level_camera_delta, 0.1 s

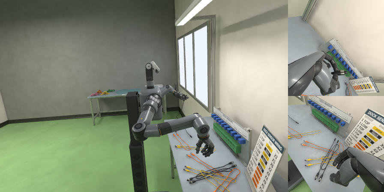R 300 605 1011, -37 91 18, 90 31 31, 24, tips 17 26 124, 25 67 125, 6 67 125, -14 67 121. L 394 459 1813, 21 13 -97, -80 -54 -25, 0, tips 15 -33 107, 25 -56 108, 6 -45 64, -14 -42 56. Base. Camera 849, -2 22 98, 100 9 0

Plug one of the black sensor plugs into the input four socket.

R500500500500500500501t500500500i500500500r500500500 L496435506490500491499t503489495i499511493m500500500r500500501 B500500500
